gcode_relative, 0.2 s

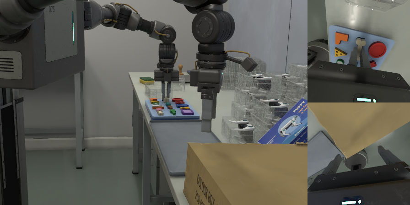R 582 -206 204, 0 0 -100, 0 -100 0, 110. L 303 733 51, 0 0 -100, 94 33 0, 10. Camera 656 -1138 452, -21 95 -22, 98 22 2

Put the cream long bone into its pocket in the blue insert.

T2 G91 G1 X0.0 Y0.0 Z-3.5 A0.0 B0.0 C0.0 S0.0
